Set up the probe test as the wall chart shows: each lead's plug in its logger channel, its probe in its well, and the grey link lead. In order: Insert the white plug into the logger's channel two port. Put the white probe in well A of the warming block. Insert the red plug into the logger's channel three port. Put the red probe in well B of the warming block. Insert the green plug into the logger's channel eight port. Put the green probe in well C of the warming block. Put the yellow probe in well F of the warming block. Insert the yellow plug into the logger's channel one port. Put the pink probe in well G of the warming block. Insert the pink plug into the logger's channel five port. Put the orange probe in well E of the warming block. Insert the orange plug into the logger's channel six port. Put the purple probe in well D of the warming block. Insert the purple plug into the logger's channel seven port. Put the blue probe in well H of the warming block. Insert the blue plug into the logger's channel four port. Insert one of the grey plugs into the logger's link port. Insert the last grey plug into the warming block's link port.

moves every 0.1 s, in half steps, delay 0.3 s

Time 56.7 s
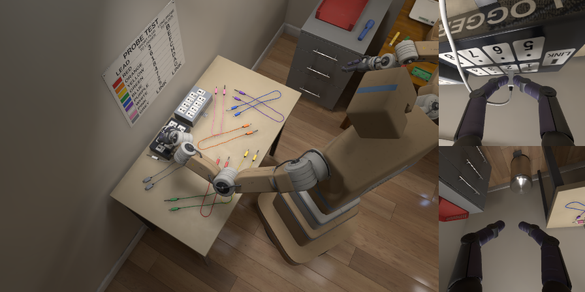C564 R652807505457573553421499438024t500479646i500520647e735744470 L431832427450570551432504427005t500509645i500488646e505794353

L502496496t500498498i500509496
L504494497t500507501i500496500
L512484487t500508501i500494500
L523468477t500508501i500493500
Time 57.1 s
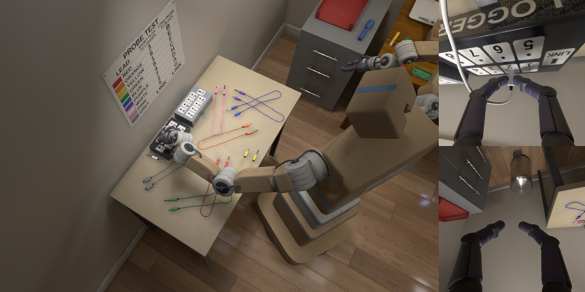C564 R652807505457573553421499438024t500479646i500520647e735744470 L431831427451570551432505427006t500510645i500488646e505794353

L541444461t500504501i500495501e506512472
L553428446502498500500t500501500i500498500
L548428440504494497500t500499500e494490467
L536438440509488489500i500501500e483466456
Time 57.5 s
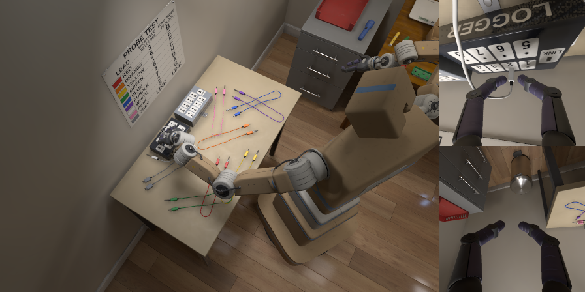C564 R652807505457573553421499438024t500479646i500520647e735744469 L434827424451570551432505427021t500519646i500482646e505795350

L516460450521474474500e480456449
L501480458533460460500e482456447
L491496463540450453500e488460448
L484502466540446453500e494464453
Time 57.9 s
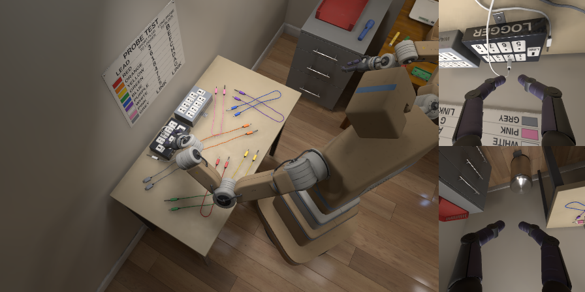C564 R652807505457573553421499438024t500479646i500520647e735744469 L443814412450569551438512423021t500519646i500481646e505794341

L480506469542444453500e497468457
L477512471544444453500e504490472
L475518473544444453500
L475520475544444453500
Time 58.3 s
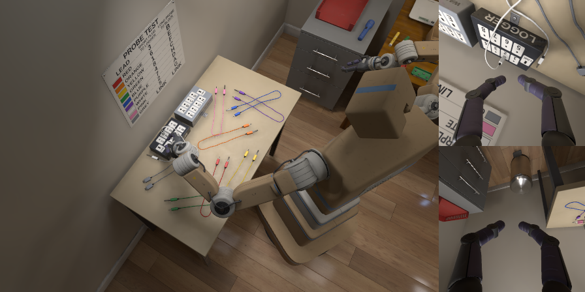C564 R652807505457573553421499438024t500479646i500520647e735744469 L440814405453571553479550416020t500519646i500482646e502786330

L475526477542444455500
L476532479540444457500
L478536481535452464500
L484536486528460471500
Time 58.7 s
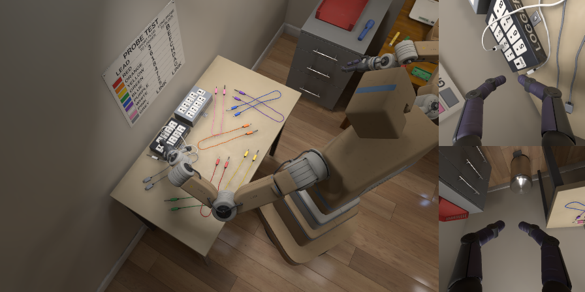C564 R652807505457573553421499438024t500479646i500520647e735744469 L434818400455569557532572438020t500519646i500482646e504787327

L489532491516478484500
L497524496
L501512496
L502502498
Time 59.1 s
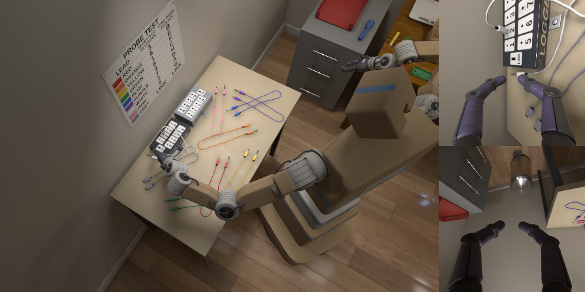C564 R652807505457573553421499438024t500479646i500520647e735744469 L430826396454567558565570471020t500519646i500482646e506793329

hold
hold
hold
hold
L504496501
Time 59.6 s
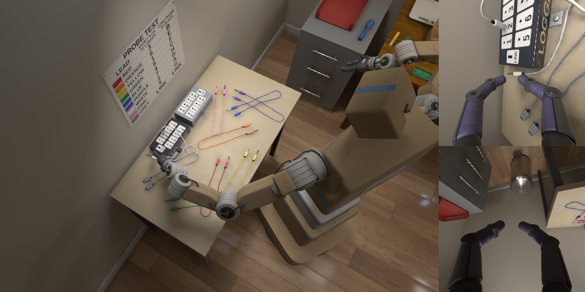C564 R652807505457573553421499438024t500479646i500520647e735744470 L429829396454567558566570472020t500519646i500482646e507795330

hold
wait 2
L495504507
L488512517
L483522522
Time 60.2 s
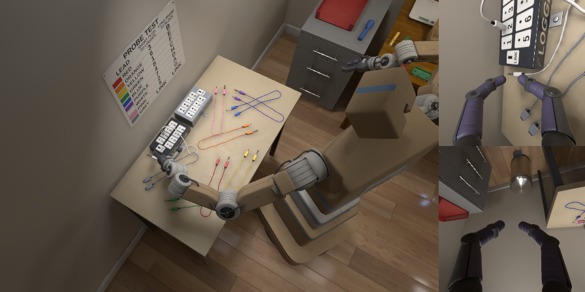C564 R652807505457573553421499438024t500479646i500520647e735744470 L429829396454567558566570472020t500519646i500482646e507795330

L485530520
L492532513
L499532504
L502526498
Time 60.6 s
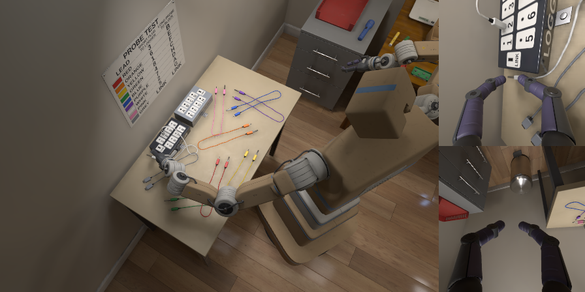C564 R652807505457573553421499438024t500479646i500520647e735744470 L426833400454567558566569472020t500519646i500482646e506794333

L502518498
L502508498500498500500
hold
hold
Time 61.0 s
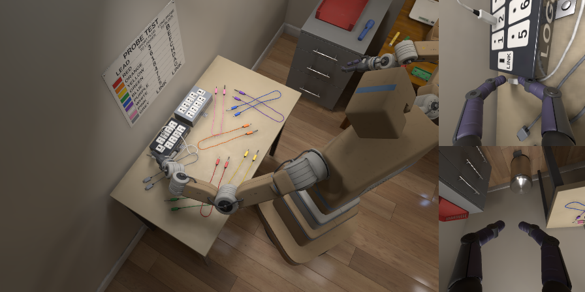C564 R652807505457573553421499438024t500479646i500520647e735744469 L425840401454567559566570472020t500519646i500482646e506796336

L496496499t500502500i500498500
L488498498
L482496496
L481496490
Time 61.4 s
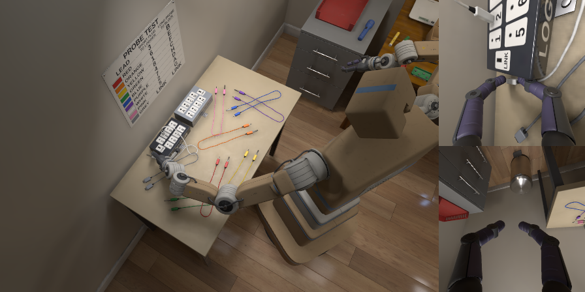C564 R652807505457573553421499438024t500479646i500520647e735744469 L425841401454567558566570472020t500519646i500482646e507796336

L482496484
L484496480
L487496478
L487496478
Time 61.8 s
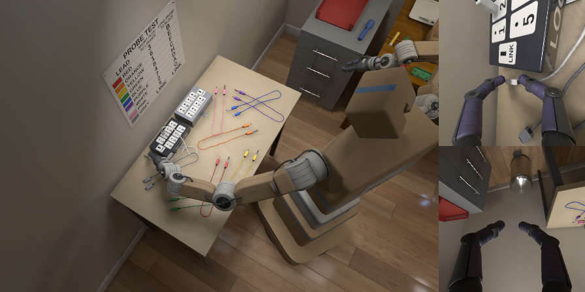C564 R652807505457573553421499438024t500479646i500520647e735744470 L421841400454567558566570472024t500520646i500480647e504793338

L488496480
L492494483
L497484490
L501474494502498498500
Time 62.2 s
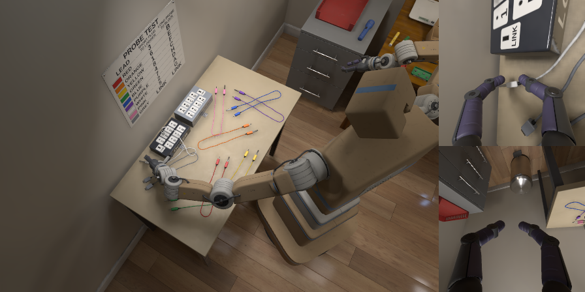C564 R652807505457573553421499438024t500479646i500520647e735744469 L417841396454567558566570472024t500520646i500480647e502789339

L506468497512482483500
L511468493522464467500
L513476492530452453500
L513484492535448448500
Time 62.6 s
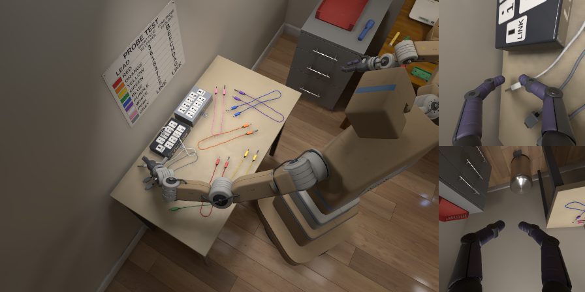C564 R652807505457573553421499438024t500479646i500520647e735744469 L416838394454567558568569475024t500521646i500480647e501786339

L515488492537444446500
L515490492535446448500
L513490490530452453500
L511490491527458459500
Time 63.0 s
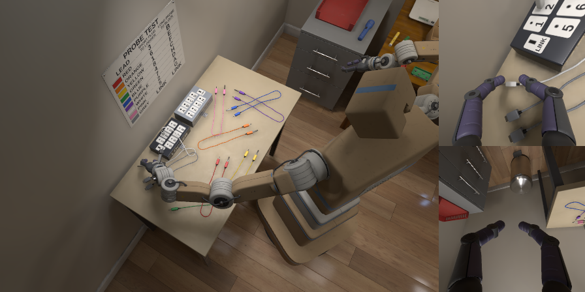C564 R652807505457573553421499438024t500479646i500520647e735744469 L418835392457569558589542516024t500521646i500480647e501787339

L509490495518472472500
L506492499510484483500
L504494499505492493500
hold
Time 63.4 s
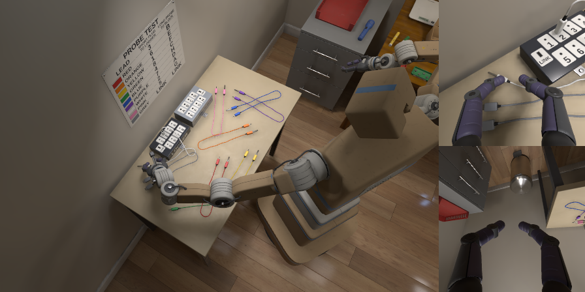C564 R652807505457573553421499438024t500479646i500520647e735744470 L420833390460570559586506551024t500521646i500480647e501788339

hold
L504496501500486500500
L504496502500470500500
L503498504500446500500
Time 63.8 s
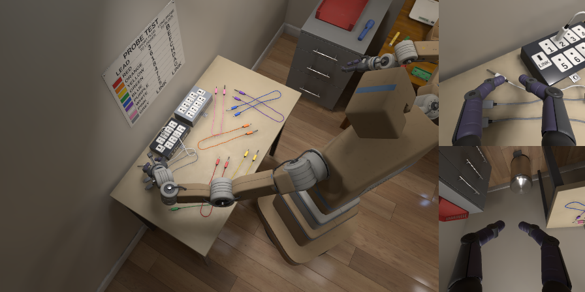C564 R652807505457573553421499438024t500479646i500520647e735744470 L421833390461571559583500556024t500521646i500480647e501787340

L503496506500426502500
L505494509500416502500
L506494513500416502500
L505496511500426502500
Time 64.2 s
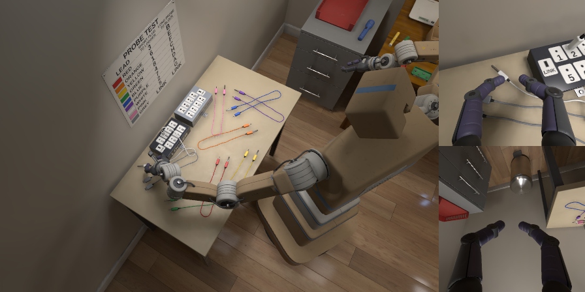C564 R652807505458573553421499438024t500479646i500520647e735744469 L420833391447571546565500576024t500521646i500480647e507797341

L503498508500438502500
L501496504500454502500
L502496500500472502500
hold
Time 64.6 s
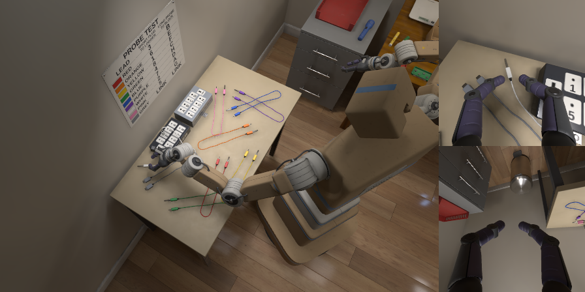C564 R652807505457573553421499438024t500479646i500520647e735744470 L420833392430571510514500599024t500521646i500480647e513806346

hold
hold
hold
hold
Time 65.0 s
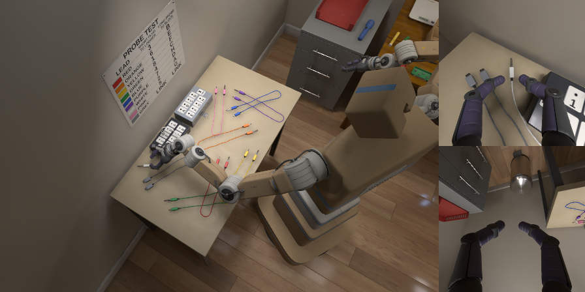C564 R652807505457573553421499438024t500479646i500520647e735744469 L420833392429571498496499600024t500521646i500480647e511803348

L500496498
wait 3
L494510497500498500500
L484522496
L474532497
L470534498
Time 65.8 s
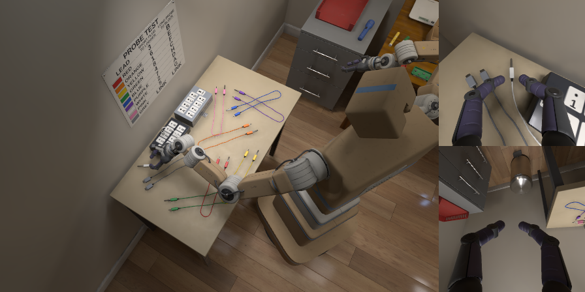C564 R652807505457573553421499438024t500479646i500520647e735744469 L420833392429571498496500600024t500521646i500480647e511803348

L478534497
L490528497
L500520498
L502512500
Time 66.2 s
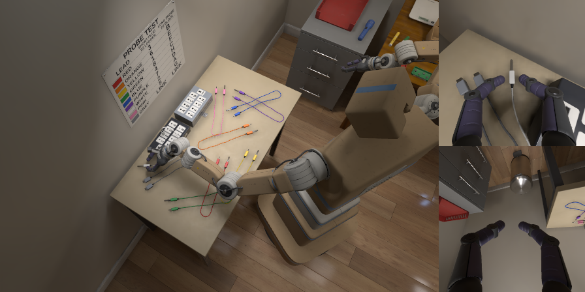C564 R652807505457573553421499438024t500479646i500520647e735744469 L414841392429571497495500600024t500521646i500480647e509801351

hold
hold
L502498498
hold
